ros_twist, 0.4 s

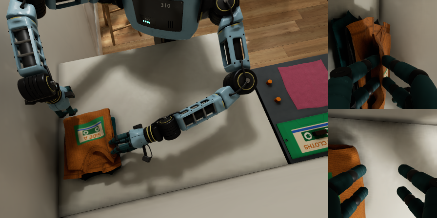R 529 -252 113, -12 -21 -97, -85 -49 21, 43, tips 19 -30 131, 19 30 131, -19 30 131, -19 -30 131. L 634 -23 86, 51 -82 -26, 14 -22 97, 0, tips 19 5 132, 19 -11 133, -19 -10 132, -19 6 133. Base. Camera 675 207 754, -33 -13 -93, -28 96 -4

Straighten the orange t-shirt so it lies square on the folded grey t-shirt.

right_twist: {linear: {x: 0.000, y: 0.000, z: 0.000}, angular: {x: 0.00, y: 0.00, z: 0.00}}
right_gripper: {position: 0.043}
right_thumb: {thumb_x: 0.000, thumb_y: 0.000, thumb_z: 0.000}
right_index: {index_x: 0.000, index_y: 0.000, index_z: 0.000}
right_middle: {middle_x: 0.000, middle_y: 0.000, middle_z: 0.000}
right_ring: {ring_x: 0.000, ring_y: 0.000, ring_z: 0.000}
left_twist: {linear: {x: 0.019, y: 0.010, z: 0.000}, angular: {x: 0.00, y: 0.01, z: -0.05}}
left_gripper: {position: 0.000}
left_thumb: {thumb_x: 0.000, thumb_y: 0.000, thumb_z: 0.000}
left_index: {index_x: 0.000, index_y: 0.000, index_z: 0.000}
left_middle: {middle_x: 0.000, middle_y: 0.000, middle_z: 0.000}
left_ring: {ring_x: 0.000, ring_y: 0.000, ring_z: 0.000}
cmd_vel: {linear: {x: 0.000, y: 0.000}, angular: {z: 0.000}}
